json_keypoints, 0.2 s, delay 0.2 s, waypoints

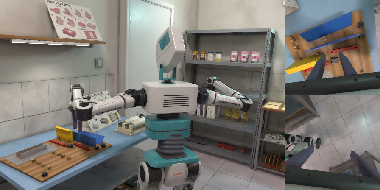R 220 -439 172, 0 0 -100, 0 -100 0, 128. L 233 552 126, 0 -1 -100, -87 -50 0, 46. Base. Camera -1252 620 635, 93 -32 -19, -32 -95 3
{"right": {"points": [220.2, -438.9, 291.6, 220.0, -364.9, 171.6, 219.8, -512.9, 171.6]}, "left": {"points": [233.1, 552.7, 246.0, 204.8, 535.2, 126.1, 262.2, 567.9, 126.0]}, "base": [0.0, 0.0, 0.000]}

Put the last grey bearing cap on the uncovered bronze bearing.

{"right": {"points": [220.0, -439.3, 291.8, 220.2, -365.2, 171.9, 219.9, -513.2, 171.7]}, "left": {"points": [216.9, 579.2, 227.0, 189.1, 562.4, 106.9, 245.9, 596.1, 107.2]}, "base": [0.0, 0.1, 0.000]}
